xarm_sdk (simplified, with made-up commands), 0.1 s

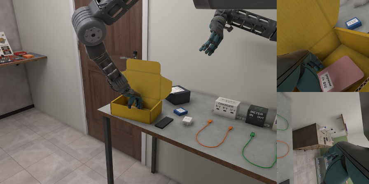R 259 22 356, -3 58 -81, -100 4 6, 96, tips 15 -12 123, 21 106 124, 4 106 125, -13 107 122. L 346 341 19, 0 -1 -100, -76 65 -1, 81, tips 14 2 125, 21 -94 126, 4 -94 125, -12 -95 122. Base. Camera -682 371 539, 93 -4 -37, -5 -100 0
right.set_servo_cartesian([259.2, 21.9, 356.3, 175.9, 35.6, -94.5])
right.set_gripper_position(850)
right.move_thumb(14.9, -12.0, 123.1)
right.move_index(21.1, 105.7, 124.2)
right.move_middle(3.9, 106.4, 125.3)
right.move_ring(-12.5, 106.7, 121.6)
left.set_servo_cartesian([346.4, 341.4, 18.7, -179.7, -0.1, -130.4])
left.set_gripper_position(718)
left.move_thumb(14.4, 1.9, 124.5)
left.move_index(20.8, -94.2, 125.9)
left.move_middle(4.1, -94.1, 125.5)
left.move_ring(-12.4, -94.5, 122.0)
base.move(0.0, 0.0, 0.0)

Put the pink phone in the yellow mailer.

right.set_servo_cartesian([259.3, 21.7, 356.4, 175.9, 35.6, -94.5])
right.move_ring(-12.6, 106.7, 121.6)
left.set_servo_cartesian([346.1, 341.7, 19.1, -179.7, -0.1, -130.4])
left.set_gripper_position(743)
left.move_thumb(14.9, 2.5, 124.5)
left.move_index(20.8, -96.5, 125.8)
left.move_middle(4.2, -96.9, 125.4)
left.move_ring(-12.4, -97.0, 121.8)
base.move(-0.1, -0.2, 0.0)
